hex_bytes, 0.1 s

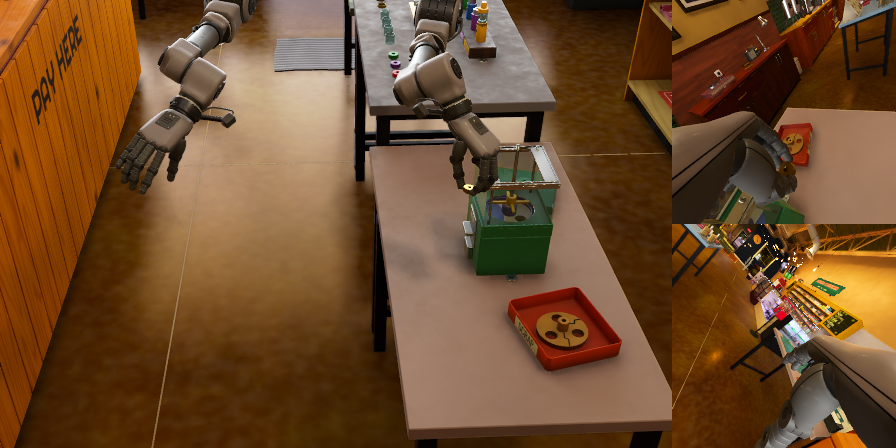R -360 894 1399, -35 90 -24, -35 -37 -86, 96, tips 15 -12 123, 26 105 124, 5 106 125, -16 106 122, -40 102 103. L 254 911 1399, -8 99 -11, -79 0 62, 15, tips 15 -31 124, 22 -61 125, 5 -62 125, -12 -43 56, -28 -40 51. Base. Camera 1179, 0 58 81, 100 1 0

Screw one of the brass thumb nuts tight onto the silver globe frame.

8008008008008008000008008008008008008008008008008008008008008008007447B47AB8307E85E9FEA800800800800800800800800800800800800800800800800800800
